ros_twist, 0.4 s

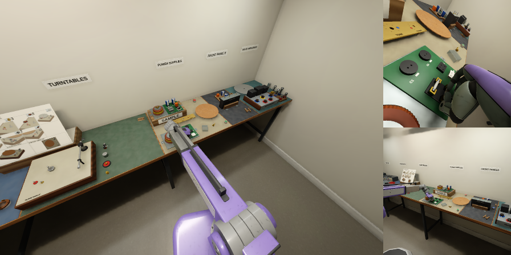R 715 89 23, 1 -3 -100, 32 -95 3, 0, tips 17 37 101, 19 59 102, 6 37 87, -8 31 78, -18 32 70. Base. Camera 34 158 836, 69 -12 -72, -17 -99 0

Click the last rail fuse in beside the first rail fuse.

twist: {linear: {x: 0.000, y: -0.001, z: -0.001}, angular: {x: 0.00, y: -0.01, z: 0.00}}
gripper: {position: 0.007}
thumb: {thumb_x: 0.001, thumb_y: -0.008, thumb_z: 0.005}
index: {index_x: -0.001, index_y: 0.007, index_z: 0.005}
middle: {middle_x: 0.000, middle_y: 0.000, middle_z: 0.000}
ring: {ring_x: 0.000, ring_y: 0.000, ring_z: 0.000}
little: {little_x: 0.000, little_y: 0.000, little_z: 0.000}
cmd_vel: {linear: {x: 0.000, y: 0.000}, angular: {z: 0.000}}
